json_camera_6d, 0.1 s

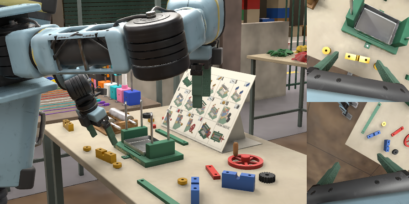R 112 -12 1038, 2 97 23, 27 -22 94, 110. L -171 120 1532, 33 81 48, 66 17 -73, 110. Base. Camera 544, -2 -97 -23
{"right": {"position": [0.112, -0.012, 1.038], "rotation": [-0.963, -0.044, 0.265, 0.268, -0.222, 0.937], "gripper": 0.110}, "left": {"position": [-0.171, 0.120, 1.532], "rotation": [0.675, -0.561, 0.479, 0.658, 0.166, -0.734], "gripper": 0.110}, "base": [0.000, 0.000, 0.000]}

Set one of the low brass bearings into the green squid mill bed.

{"right": {"position": [0.112, -0.012, 1.038], "rotation": [-0.963, -0.044, 0.265, 0.268, -0.222, 0.937], "gripper": 0.110}, "left": {"position": [-0.171, 0.125, 1.533], "rotation": [0.675, -0.562, 0.479, 0.658, 0.166, -0.734], "gripper": 0.110}, "base": [0.000, 0.000, 0.000]}
